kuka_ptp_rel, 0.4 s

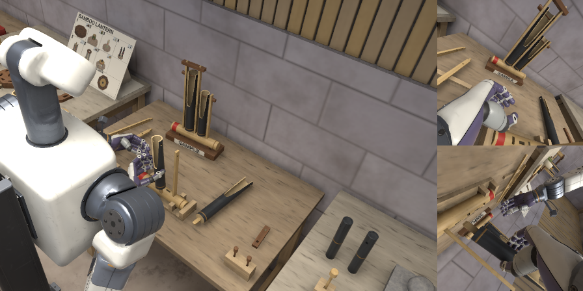R joints -22 -5 -41 113 -62 -16 -53, 429 62 199, 98 -22 2, 22 97 -13, 32, tips 17 24 126, 21 72 127, 3 71 127, -12 80 122, -28 82 109. L joints 9 59 -45 101 -16 1 153, 513 212 129, 25 -91 -33, -93 -32 19, 19, tips 15 -31 123, 21 -64 125, 4 -66 125, -12 -66 122, -28 -69 109. Torso joints 736. Base. Camera -249 -607 1133, 64 41 -65, 61 -79 10

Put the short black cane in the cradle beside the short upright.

R: PTP_REL {A1 8.50, A2 2.94, A3 -2.26, A4 -4.24, A5 -0.54, A6 -4.60, A7 7.39}
R: GRIP(17.3)
L: PTP_REL {A1 22.46, A2 7.37, A3 -23.52, A4 1.59, A5 23.54, A6 -14.67, A7 -11.52}
L: GRIP(23.2)
